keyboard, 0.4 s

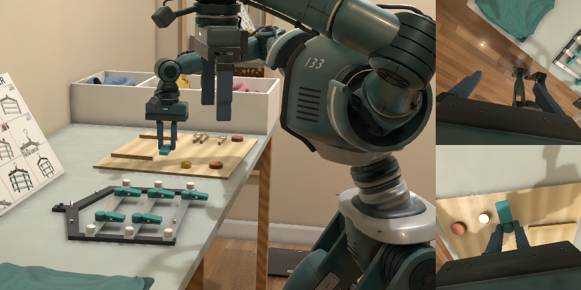R -132 492 1915, 0 100 0, -99 0 12, 23. L 0 210 1069, 0 100 0, -20 0 98, 110. Base. Camera 556, 0 25 97, 100 -2 0

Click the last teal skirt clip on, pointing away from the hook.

R> d10 r2 s81 q16 x10
